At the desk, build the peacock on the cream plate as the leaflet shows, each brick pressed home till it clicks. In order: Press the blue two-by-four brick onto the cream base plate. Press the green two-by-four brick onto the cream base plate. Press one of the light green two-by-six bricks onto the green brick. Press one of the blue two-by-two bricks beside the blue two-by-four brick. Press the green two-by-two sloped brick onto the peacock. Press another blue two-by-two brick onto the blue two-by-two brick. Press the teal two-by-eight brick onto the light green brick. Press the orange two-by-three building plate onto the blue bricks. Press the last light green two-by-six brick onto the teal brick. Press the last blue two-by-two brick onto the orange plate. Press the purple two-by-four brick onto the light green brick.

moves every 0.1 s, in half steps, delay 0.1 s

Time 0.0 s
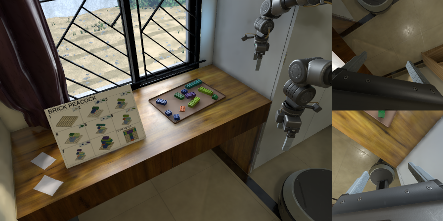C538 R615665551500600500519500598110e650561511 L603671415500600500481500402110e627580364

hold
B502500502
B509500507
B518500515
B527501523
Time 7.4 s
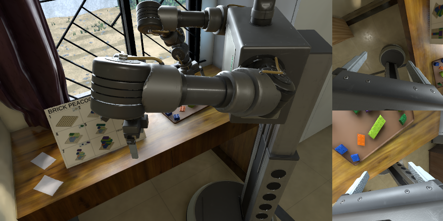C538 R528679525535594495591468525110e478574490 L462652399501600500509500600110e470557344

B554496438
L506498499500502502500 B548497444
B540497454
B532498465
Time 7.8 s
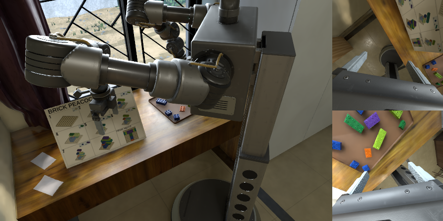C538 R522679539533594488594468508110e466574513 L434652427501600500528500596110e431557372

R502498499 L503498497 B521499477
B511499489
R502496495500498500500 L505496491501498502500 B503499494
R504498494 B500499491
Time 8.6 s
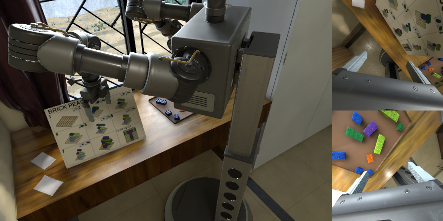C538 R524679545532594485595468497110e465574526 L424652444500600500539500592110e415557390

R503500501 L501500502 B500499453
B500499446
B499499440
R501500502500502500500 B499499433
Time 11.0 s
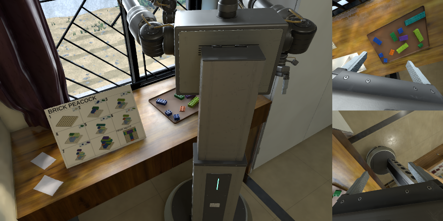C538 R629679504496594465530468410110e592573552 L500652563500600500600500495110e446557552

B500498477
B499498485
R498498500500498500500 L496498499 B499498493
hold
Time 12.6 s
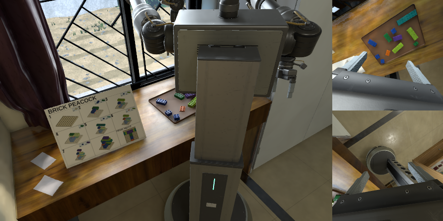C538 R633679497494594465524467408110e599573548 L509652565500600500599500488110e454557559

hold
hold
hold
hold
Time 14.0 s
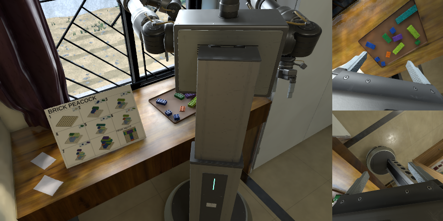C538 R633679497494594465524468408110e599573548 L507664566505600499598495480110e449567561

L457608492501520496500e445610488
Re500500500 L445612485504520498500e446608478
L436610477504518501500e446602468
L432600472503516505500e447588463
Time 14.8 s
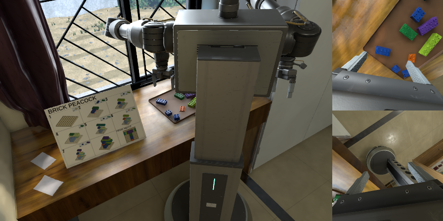C538 R633679497494594465524468408110e599573548 L484703558501600500590499457110e430605551

L484514491
hold
hold
L501512498500502500470
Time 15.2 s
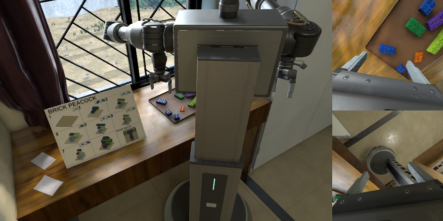C538 R633679497494594465524468408110e599573548 L480706556500600500590500456110e427609548

L501524498
L501534498
L502534501
L502530501
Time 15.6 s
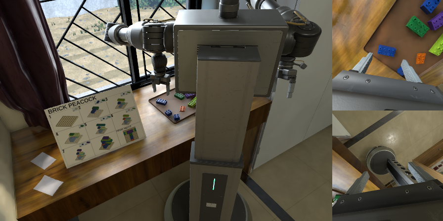C538 R633679497494594465524468408110e599573548 L481711556500600500589500455080e428611548

L500520500
L501510498
hold
hold
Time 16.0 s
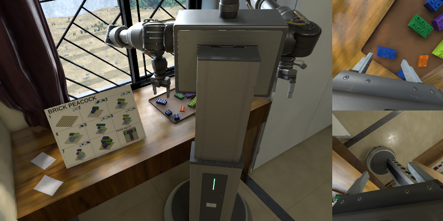C538 R633679497494594465524468408110e599573548 L481715556500600500589500455080e429614548

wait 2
L497516500
L496532502
L493540502
L495540503501498498500
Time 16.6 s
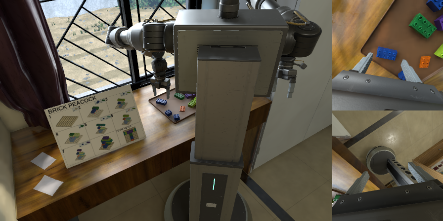C538 R633679497494594465524468408110e599573548 L480718556500600500589500455080e429616547

L496536502
L498532499
L500522500
L501514498
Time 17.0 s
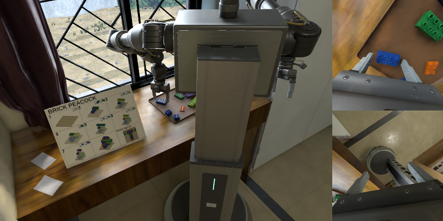C538 R633679497494594465524468408110e599573548 L480726557500600500590500455080e430620546

L502506501
hold
hold
L501500498500500500460
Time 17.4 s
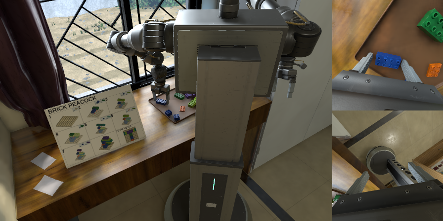C538 R633679497494594465524468408110e599573548 L480728557500600500590500455080e431622546

L501500498500500500460
L500500500500500500460
L500500500500500500460
L500500500500500500490
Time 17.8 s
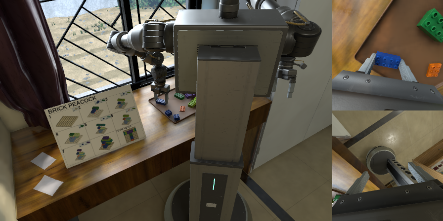C538 R633679497494594465524468408110e599573548 L480728557501600500590500455062e431622546

L500500500500500500490
L500500500500500500490
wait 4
L497480497
L493460496
L475442495500506500500e468454494
L453438487500510500500
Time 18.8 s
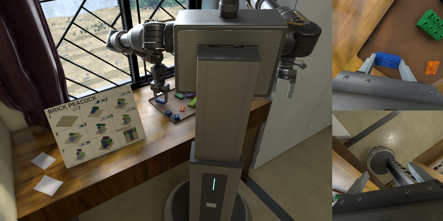C538 R633679497494594465524467408110e599573548 L479724557501600500590500455062e429619546

L426448479500514500500
L403466473500516500500
L391484471500516500500
L387494470500516500500
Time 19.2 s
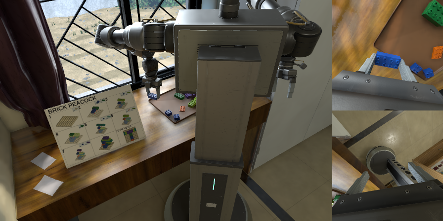C538 R633679497494594465524467408110e599573548 L465714553501600501585500447062e416610537

L388500468499518502500
L390500469500518500500
L391500471500516500500
L387500470502516501500
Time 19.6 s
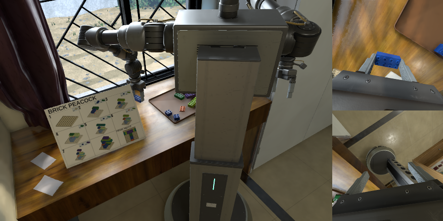C538 R633679497494594465524468408110e599573548 L443713547501600500578500437062e403604520

L387500470502518501500
L387498470500518500500
L388498468500518500500
L388500471502516501500
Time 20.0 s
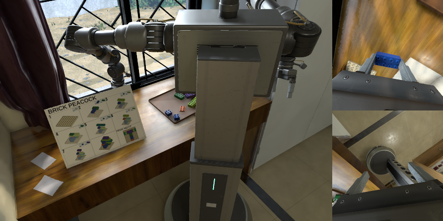C538 R633679497494594465524468408110e599573548 L419713540501600500570500428062e395599505

L390500469502516501500
L391500471500518500500
L397506473499518502500
L403514473499518502500
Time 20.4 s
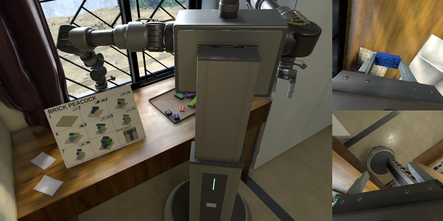C538 R633679497494594465524468408110e599573548 L397713534501600501560500420062e392595495

L426524479500516500500
L445530485502512501500
L468530491
L484526494
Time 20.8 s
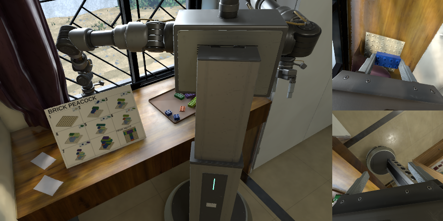C538 R633679497494594465524468408110e599573548 L380718530501600501551500414062e392596496

L497520500500500500500
L500512500
L502506501
L500504500
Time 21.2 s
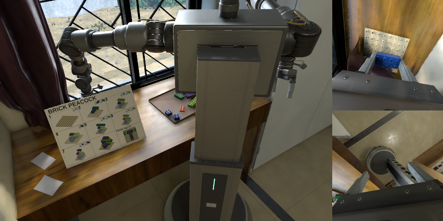C538 R633679497494594465524468408110e599573548 L378722529500600501550500414062e393599498

hold
hold
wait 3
L503508497500502500500
L504516495
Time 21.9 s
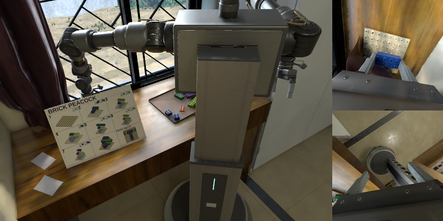C538 R633679497494594465524468408110e599573548 L378723529500600501550500414062e393599499

L504518495
L501512498
L500508500e502506513
L500508500e504504514
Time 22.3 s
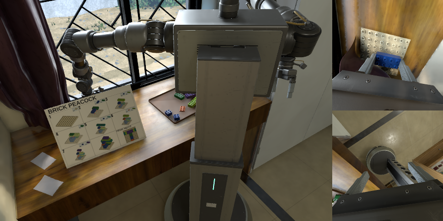C538 R633679497494594465524467408110e599573548 L379726529500600501550500413062e394601500

L502510501499500502500
L502516501
L500522500
L502528501
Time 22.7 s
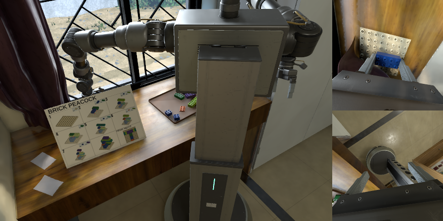C538 R634679497494594465524468408110e599573548 L379726528500600499550500413062e395602502

hold
L502528501
hold
hold
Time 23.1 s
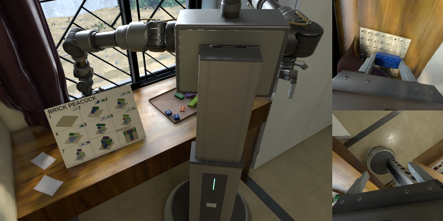C538 R634680497494594465524468408110e599574548 L379726528500600500550500413062e395602502

L502516501
L502504501
L502498501
L500492500
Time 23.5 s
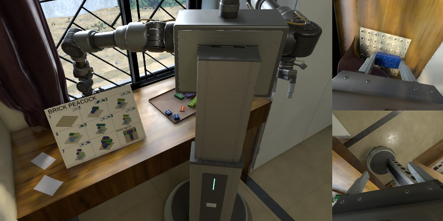C538 R633679497494594465524468408110e599574548 L379726528500600500550500413062e394602502

L501490498
hold
hold
L499500502
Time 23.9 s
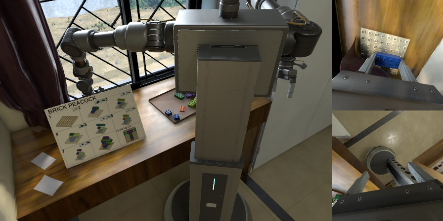C538 R633679497494594465524468408110e599573548 L379725528499600500550500413062e394601501

L499500502
hold
hold
hold
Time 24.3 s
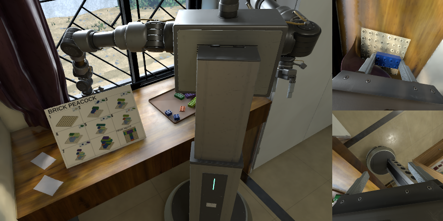C538 R633679497494594465524467408110e599573548 L379725529500600500550500413062e394600501

hold
hold
L501500498
L501502498
L501506498
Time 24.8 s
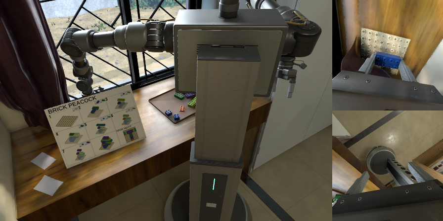C538 R633679497494594465524467408110e599573548 L379725529500600500550500413062e394600501

L500508500
L500510500
L500512500
L503514500
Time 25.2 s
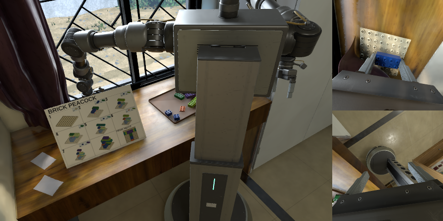C538 R633679497494594465524468408110e599573548 L379726528500600500550500413062e394601502

L502518501
L502524501
hold
L502522501
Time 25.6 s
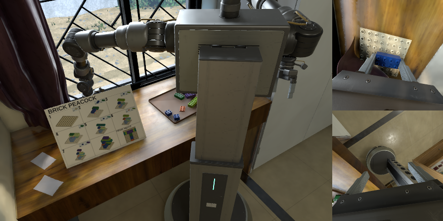C538 R634679497494594465524468408110e599573548 L379727528499600500550501413062e395602503

hold
hold
L503510500
L503502500
L509498502
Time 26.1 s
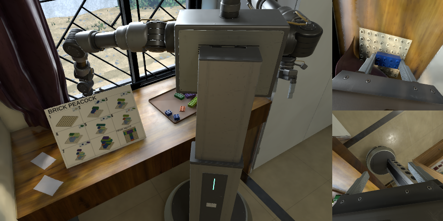C538 R634679497494594465524468408110e599574548 L379727528499600500550501413062e395603503

L519498506
L538496508
L549498513
L564498517
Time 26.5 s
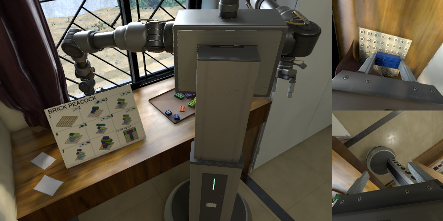C538 R633679497494594465524468408110e599573548 L382727529499600500550500413062e395602502

L575500519
L581500519
L583500520
L584498521
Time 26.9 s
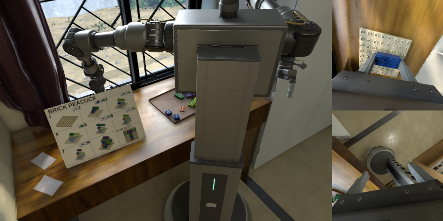C538 R633679497494594465524467408110e599573548 L397727533499600500550500413062e395602504

L581498522
L581500522
L583500520e517512538
L583500520e521512544
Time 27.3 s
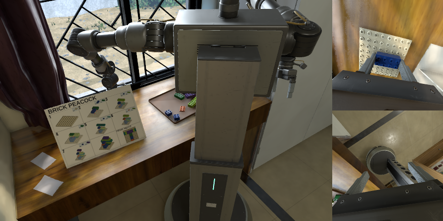C538 R633679497494594465524468408110e599573548 L414727538499600500550500413062e397604509

L581498522
L580500520
L577500521
L565500516
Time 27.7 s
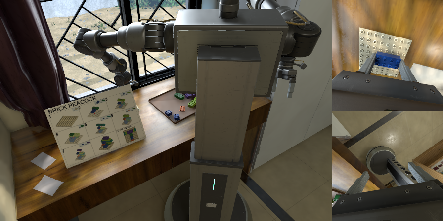C538 R633679497494594465524467408110e599573548 L431727542500600500550500413062e402607518

L552498513
L538498508
L523500507
L509502502
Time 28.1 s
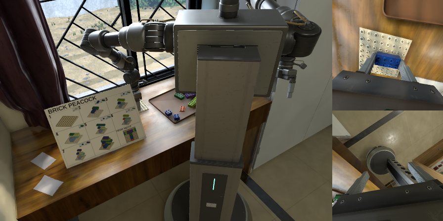C538 R633679497494594465524467408110e599573548 L442727545500600500550500413062e406610524

L503502500500500500517
hold
hold
hold
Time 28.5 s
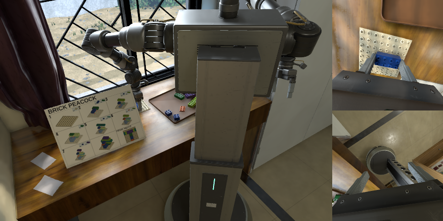C538 R633679497494594465524468408110e599573548 L443727545499600500550500413066e407611525

hold
hold
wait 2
L502482501
L507462504
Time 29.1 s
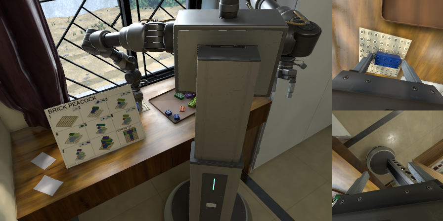C538 R633679497494594465524468408110e599573548 L443727545500600500550500413079e407611525

L526442509500498500500
L545438515500494500500
L572448527500490500500e530484549
L592466536500490500500
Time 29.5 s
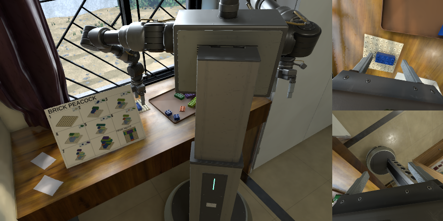C538 R633679497494594465524468408110e599573548 L449716547500600500552500415079e406607526

L604484541500490500500
L608496539500490500500
L607500541500488500500
L607500541500488500500
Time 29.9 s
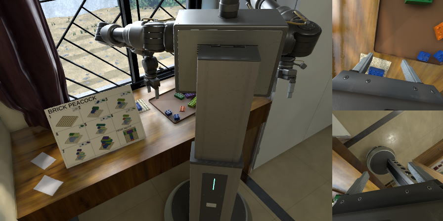C538 R633679497494594465524467408110e599573548 L471713556500600500558500419079e419608541

L607498541500488500500
L608500539500490500500
L602504537500490500500e595512552
L592508533500490500500e590510542
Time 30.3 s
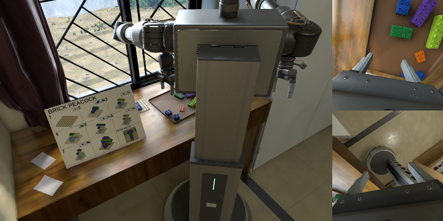C538 R633679497494594465524468408110e599573548 L493713564500600500565500424079e438612554

L576514528500490500500
L558520521501492498500
L537526513
L518522507
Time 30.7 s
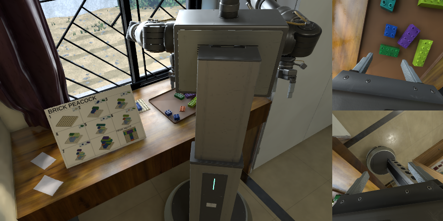C538 R633679497494594465524468408110e599573548 L507716569500600500570500428079e454615561

L506514502500500500500
hold
hold
hold
L500518500
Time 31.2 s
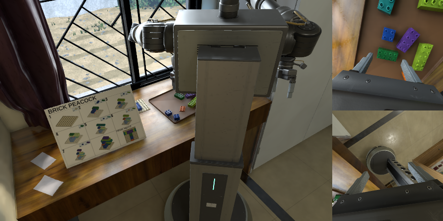C538 R633679497494594465524468408110e599573548 L509719570500600500570500428079e457618561

L500536503
L500540503
L502534501
L501524498
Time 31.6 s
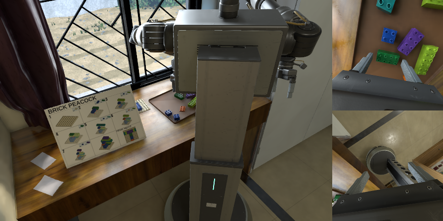C538 R633679497494594465524468408110e599573548 L509724570500600500570500428079e458621561

L498516499
L500506500
hold
hold
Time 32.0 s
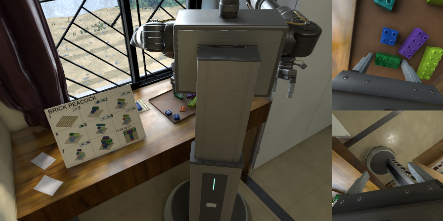C538 R633679497494594465524468408110e599573548 L509728570500600500570500428079e459623560

L500500500500500500460
L500500500500500500460
L500500500500500500460
L500498500500500500460
L500498500500500500460
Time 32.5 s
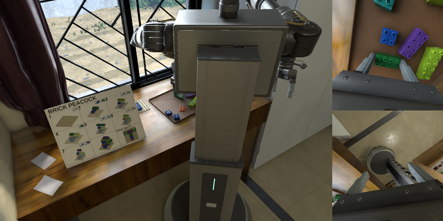C538 R633679497494594465524468408110e599573548 L509728570500600500570500428063e459623560

L500500500500500500490
L500500500500500500490
L500500500500500500490
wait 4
L498488499
L496476499
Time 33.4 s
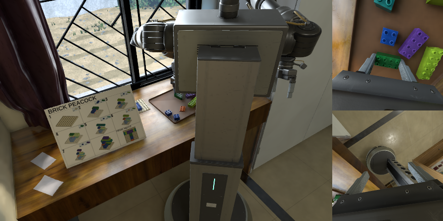C538 R633679497494594465524468408110e599573548 L509728570500600500570500428062e459623560

L491462498
L484454494500498500500
L471450494500488500500
L455454491500478500500
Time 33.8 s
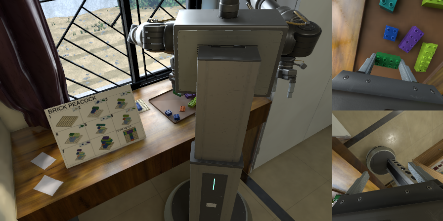C538 R633679497494594465524467408110e599573548 L506719570500600501571500429062e456619560

L444466489500470500500
L435478487499464502500
L435490487499462502500
L432494487500462500500
